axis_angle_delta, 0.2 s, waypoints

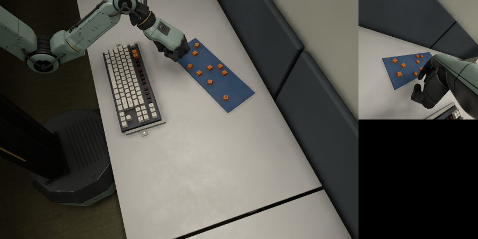R 604 -166 862, -1 2 -100, 69 -73 -2, 6, tips 23 38 129, 24 75 131, 8 52 89, -13 48 80. Camera 370 -762 1620, 16 41 -90, 89 -46 -5

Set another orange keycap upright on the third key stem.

position: 4.1 -3.2 -0.3; rotation: -0.06 -0.02 -1.00 12.4; gripper: 0.6; thumb: 0.0 0.0 0.1; index: 0.0 0.0 0.0; middle: 0.0 0.0 0.0; ring: 0.0 0.0 0.0
